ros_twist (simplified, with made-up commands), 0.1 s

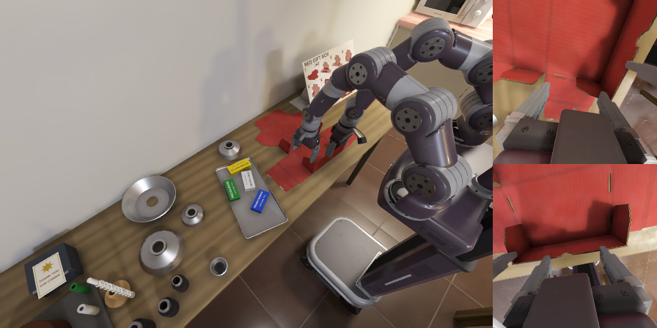R 369 -12 90, 0 0 -100, -4 -100 0, 92. L 452 110 82, -4 0 -100, -100 0 4, 94. Base. Camera 128 723 844, 46 -40 -79, -66 -75 -1

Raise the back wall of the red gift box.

right_twist: {linear: {x: -0.008, y: -0.002, z: -0.024}, angular: {x: 0.00, y: 0.00, z: 0.00}}
right_gripper: {position: 0.092}
left_twist: {linear: {x: 0.000, y: 0.000, z: 0.000}, angular: {x: 0.00, y: 0.00, z: 0.00}}
left_gripper: {position: 0.094}
cmd_vel: {linear: {x: 0.000, y: 0.000}, angular: {z: 0.00}}
